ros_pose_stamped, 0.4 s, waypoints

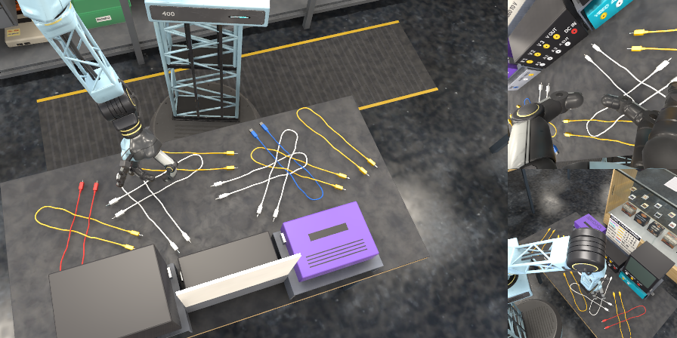R 599 -79 167, 45 33 -83, -14 -89 -43, 28, tips 0 -27 158, 30 125 157, 0 25 160, -30 119 162. Base. Camera 1095 138 1374, -41 5 -91, 0 100 6
pose: {position: {x: 0.5987, y: -0.0792, z: 0.1671}, orientation: {x: -0.949, y: 0.119, z: -0.210, w: 0.202}}
gripper: {position: 0.0280}
thumb: {thumb_x: 0.0000, thumb_y: -0.0266, thumb_z: 0.1580}
index: {index_x: 0.0303, index_y: 0.1249, index_z: 0.1566}
middle: {middle_x: 0.0000, middle_y: 0.0247, middle_z: 0.1600}
ring: {ring_x: -0.0303, ring_y: 0.1189, ring_z: 0.1621}
base: {forward: 0.0000, left: 0.0000, turn_left: 0.000}

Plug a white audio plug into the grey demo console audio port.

pose: {position: {x: 0.5385, y: 0.0678, z: 0.1557}, orientation: {x: -0.996, y: 0.055, z: -0.020, w: 0.071}}
gripper: {position: 0.0286}
thumb: {thumb_x: 0.0000, thumb_y: -0.0266, thumb_z: 0.1582}
index: {index_x: 0.0303, index_y: 0.1250, index_z: 0.1565}
middle: {middle_x: 0.0000, middle_y: 0.0249, middle_z: 0.1596}
ring: {ring_x: -0.0303, ring_y: 0.1243, ring_z: 0.1566}
